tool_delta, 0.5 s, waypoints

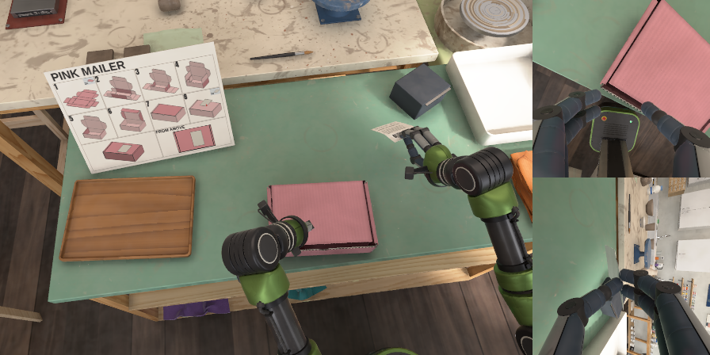R 320 790 487, -32 38 87, -13 -92 36, 0, tips 0 -7 144, 12 6 146, -12 5 147. L 21 831 242, 1 98 18, 85 -11 51, 51, tips 0 35 145, 12 -34 147, -12 -34 146. Base. Camera 1828, -3 90 44, 100 3 0

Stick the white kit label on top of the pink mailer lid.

R637483453502483508500t500509496i500490495m500490496 L537520503473492505483t500491500i500509500m500509500 B500500500
